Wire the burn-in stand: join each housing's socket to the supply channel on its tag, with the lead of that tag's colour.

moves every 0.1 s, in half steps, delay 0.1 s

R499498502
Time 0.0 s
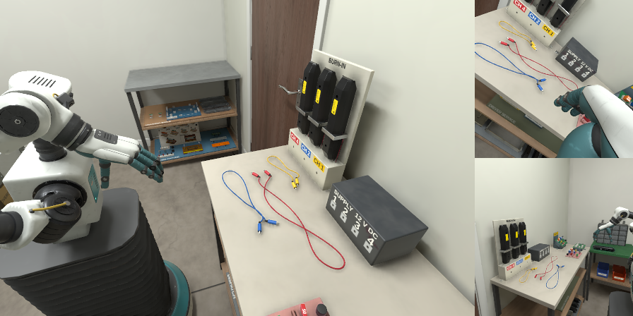C537 R434585350500600500595500531096t515488623i521606624m504606625r487607622l472604602e358560289

R499494502
R497484503e500492494
R497472503e498476495
R497460503e498462493
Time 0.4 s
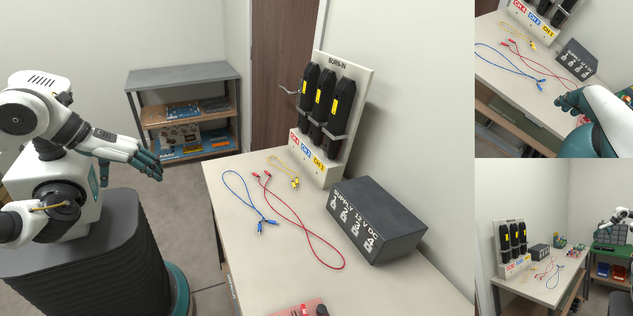C537 R434584350500600500595500531096t515488623i521606624m504606625r487607622l472604602e358559289

R497454503e498456493
R497444501501500498500e494450498
R499446502e496450499
R501450504e499450497
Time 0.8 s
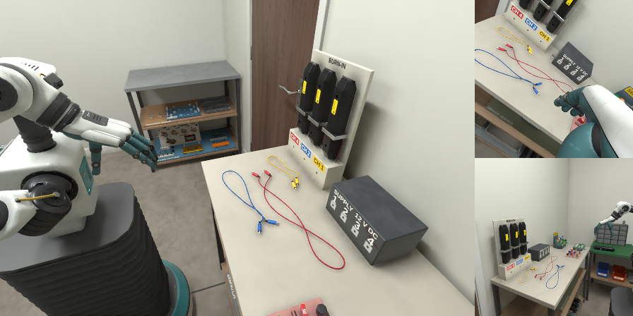C537 R433574350501600500595499531096t515488623i521606624m504606625r487607622l472604602e356549289

R501454504e501452496
R501454503e501452496
R501458503e502454494
R503456503e502454494
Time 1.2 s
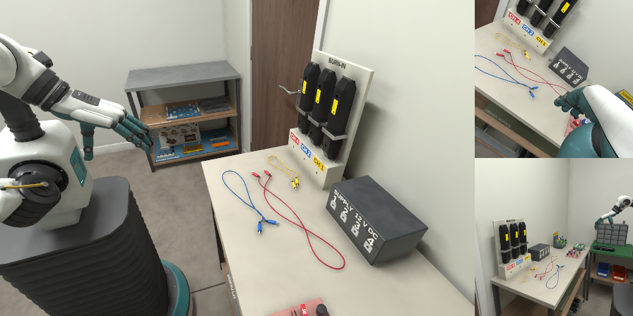C537 R433564350501600500595499531096t515488623i521606624m504606625r487607622l472604602e355538290

R502454505e501452496
R501456504e501454496
R501456504e502456494
R503456503e504454495
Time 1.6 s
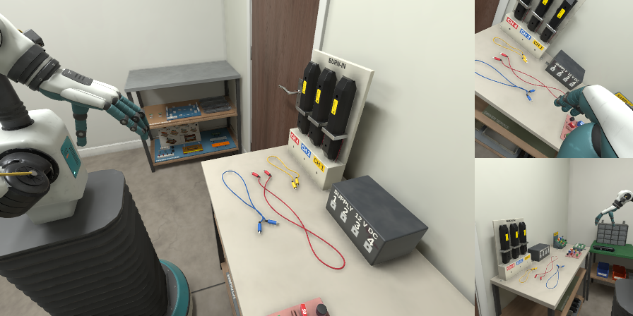C537 R433556350501600500595499531096t515488623i521606624m504606625r487607622l472604602e354528290

R503454503e504454495
R503456503e504454495
R502456505499500502500e504454495
R502456505e504456495
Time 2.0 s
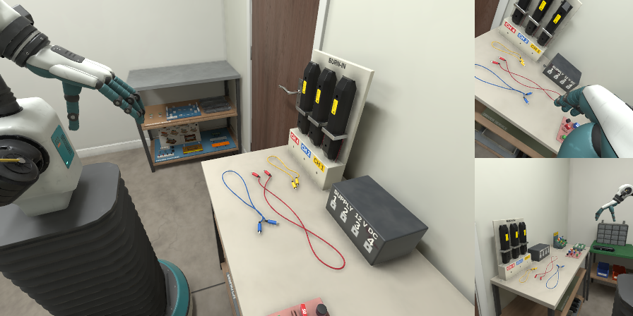C537 R434547350501600500595499531096t515488623i521606624m504606625r487607622l472604602e354518290

R502454505e504458495
R503456503e505460493
R503460503e505460491
R503466503e507464487
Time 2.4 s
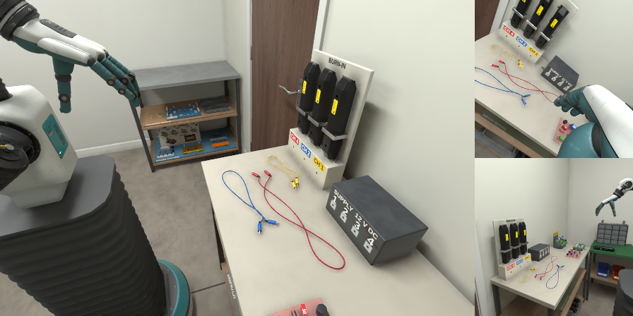C537 R434538350500600500595500531096t515488623i521606624m504606625r487607622l472604602e354508290

R502476505e507474487
R501488504e506488489
hold
hold
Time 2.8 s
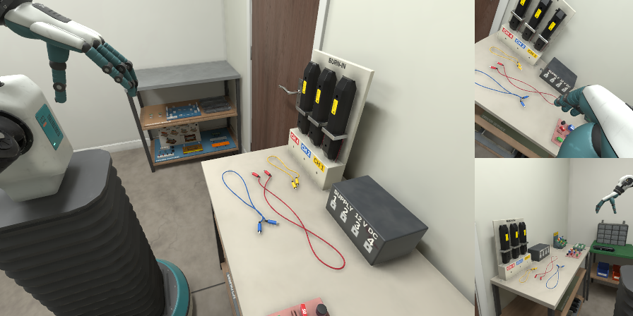C537 R434534350500600500595500531096t515488623i521606624m504606625r487607622l472604602e355501289

hold
hold
hold
B504501506
B512505519
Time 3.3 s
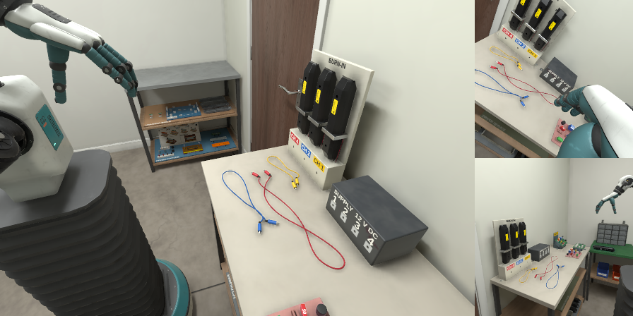C537 R434534350500600500595500531096t515488623i521606624m504606625r487607622l472604602e355502289

B522509536
B530513551
B537516563
B542519570
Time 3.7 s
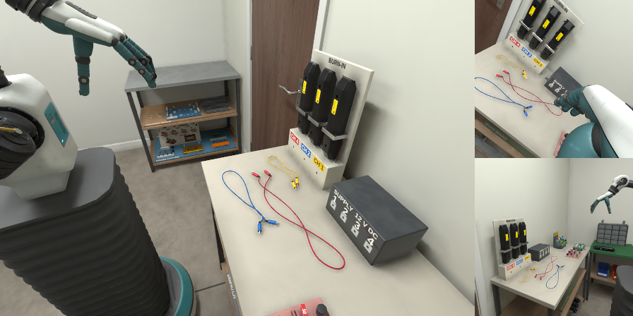C537 R442534362500600500592500540096t515488623i521606624m504606625r487607622l472604602e370500297

B545521574
B544520573
B540518568
B535516560
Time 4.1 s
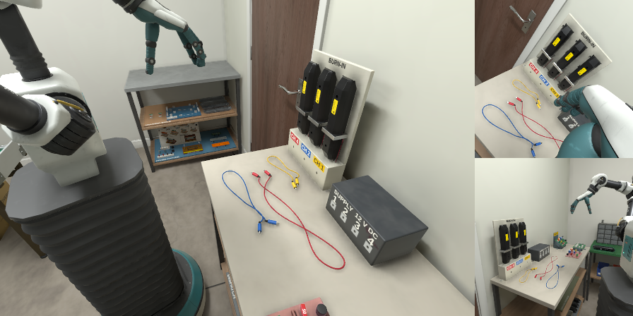C537 R461534397500600500582500557096t515488623i521606624m504606625r487607622l472604602e402501316

B527512546
B518508531
B508503515
hold
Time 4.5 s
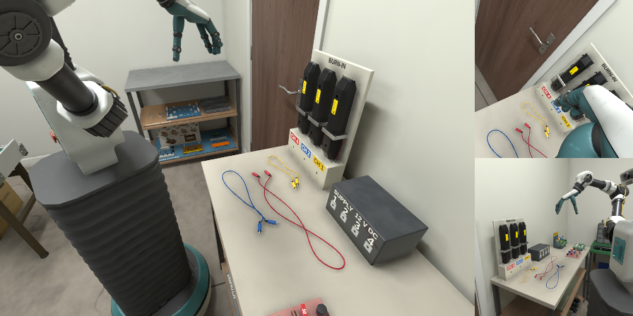C537 R468534422500600499573501568096t515488623i521606624m504606625r487607622l472604602e421502332

hold
hold
R501498510
hold
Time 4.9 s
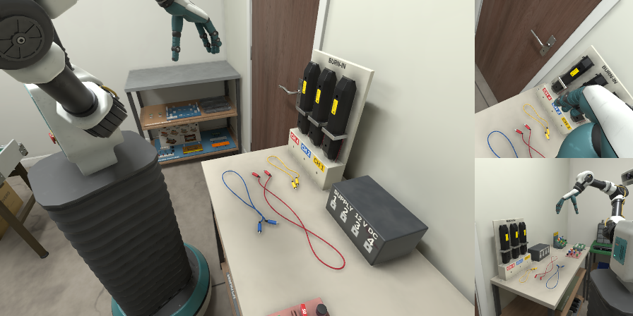C537 R467534421500600500573500569096t515488623i521606624m504606625r487607622l472604602e422502333

hold
hold
hold
hold
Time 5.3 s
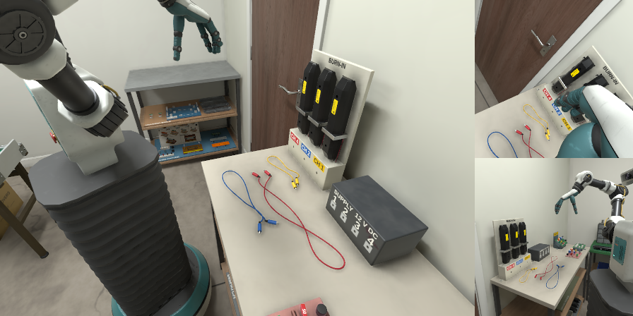C537 R467534423500600500573500569096t515488623i521606624m504606625r487607622l472604602e422501333

E494503
E473513
E441528
E406544
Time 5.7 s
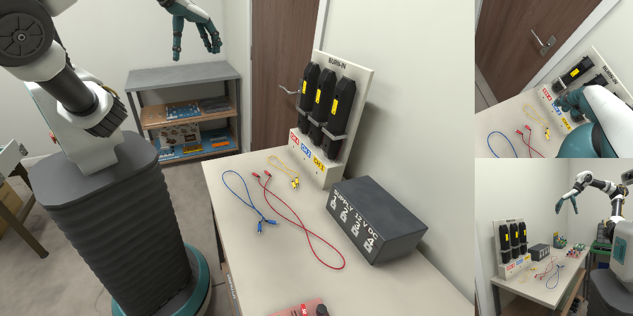C537 R467534422500600500573500569096t515488623i521606624m504606625r487607622l472604602e422502333

R501498506 E379557
E364564
E365564
E382555
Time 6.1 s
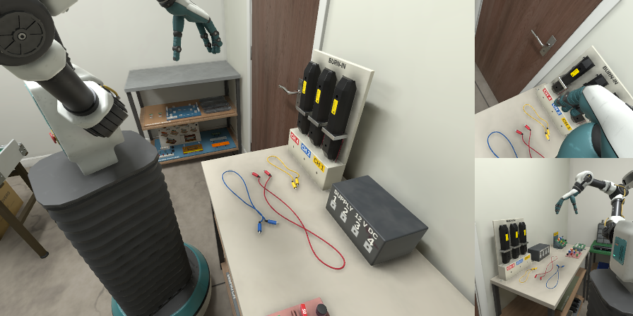C537 R467534422500600500573500569096t515488623i521606624m504606625r487607622l472604602e422502333

E414541
hold
hold
hold
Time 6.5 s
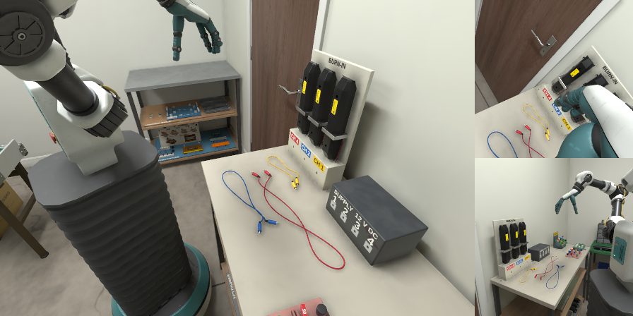C537 R467534422500600500573500569096t515488623i521606624m504606625r487607622l472604602e422501333

hold
hold
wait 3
Ri498500500m500487500r500495501
Ri496500500m500461491r500472499l501485506
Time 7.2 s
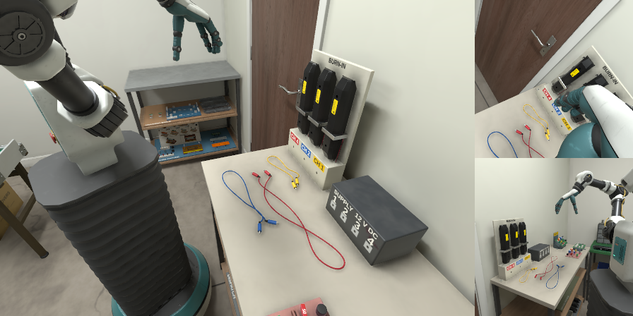C537 R467534422500600500573500569096t515488623i521606624m504606625r487607622l472604602e422501333

Ri495500500m501444468r501440477l505454502
Rm502456454r502443452l507438477
Ri498500500m502479461r505469449l506455454
Rm501495481r502493473l504484459
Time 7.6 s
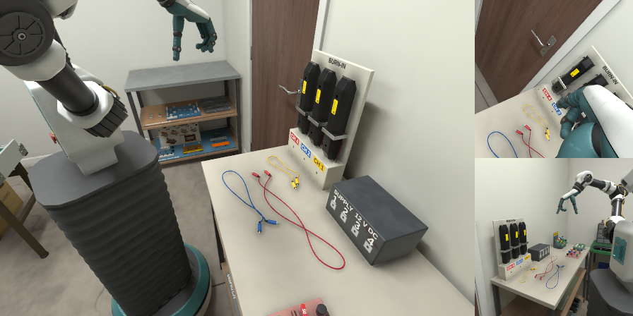C537 R467534422500600500573500569074t515488623i516604624m505548594r489546597l474555602e422501333

Rm500499494r500500492
Rr500501496l501500495
R501498506501502504500t500509501i500491501m500500499l501500498
R503500506502508512500t500512501i500489501
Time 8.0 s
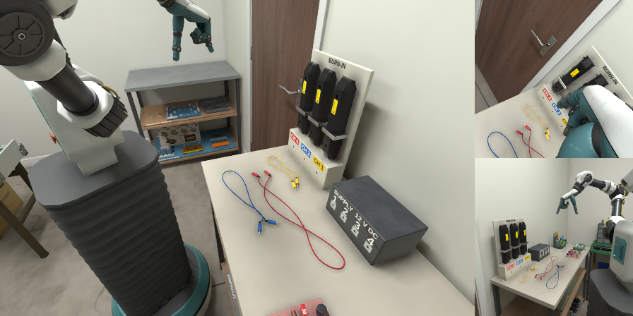C537 R467534422500600500573500569072t515488623i515606624m506543575r490540569l478539561e422501333

R507504507505512522500t500513500i500487499l500501499
R511506511506514528500t500510496i500486490
R514506512506514533500t500511490i501485483
R514508512505516536500t501512484i501489486
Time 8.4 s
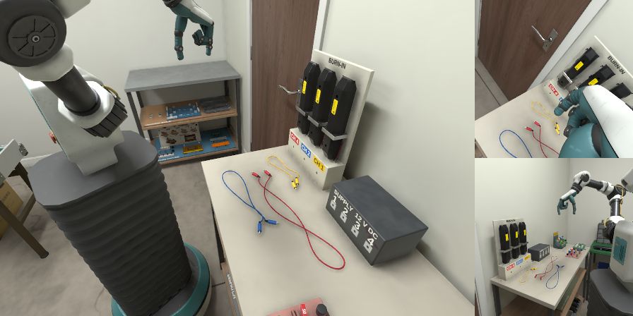C537 R468535423487599503577508564047t515503623i515587622m506544574r490541566l479539560e427502334

R511508511505516536500t501510487i501491493
R511508511505516536500t501512492i501490498
R512508513505516536500t500510497i501487499
R512510513505516538500t501512499i501495500
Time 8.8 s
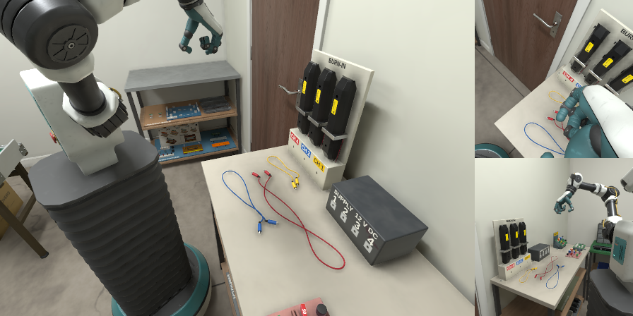C537 R470537425463593510579525556025t517518608i517572608m506544574r490541566l479539560e436504336

R514510512505516536500i501495500
R513512510505516536500
R515512510503516536500t500499500i500499500
R513512510503516536500t499497499i500496499m500500499r500500498l500500499
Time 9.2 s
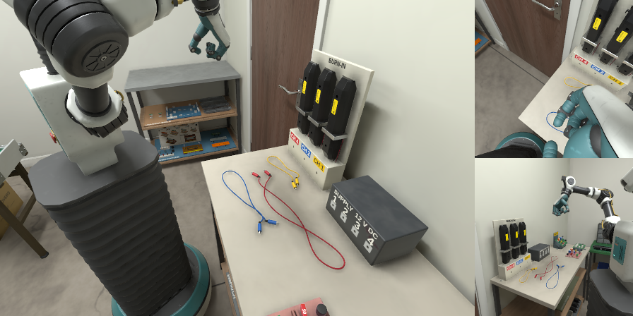C537 R472539427442580518576544548009t518530607i518564608m506543574r490541566l479539560e445508337

R514512512503518536500t500502500i500499500m500500501r500499500l500500499
R514514512505518536500t500501499i500498499m501500500r500499500
R515516510505516536500t501501500i500501500m500500501r500500501l500500501
R517516510503516536500t500500499i500499500
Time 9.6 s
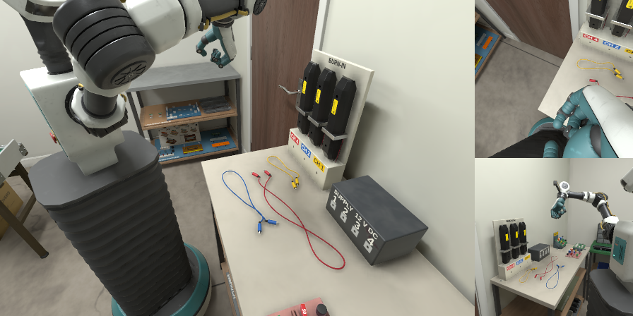C537 R474541429427562528567562540008t517530606i518562607m506543574r490540566l479539559e453513338

R517516510503518536500t500501501i500501501
R517518510502518534500t500501500i500499500l501500500
R515520510503518536500t500502500i500501500
R517520510503518536500t500501500
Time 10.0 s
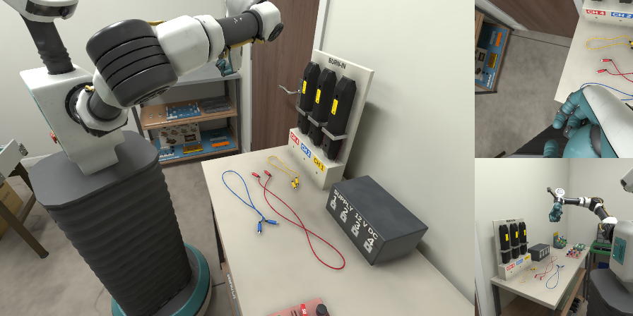C537 R478544431417541539554577535008t517530606i518562608m506543574r490540566l479539560e460521338

R517520510503518536500
R517522510502518534500
R517522510503518536500
R519524510503518536500
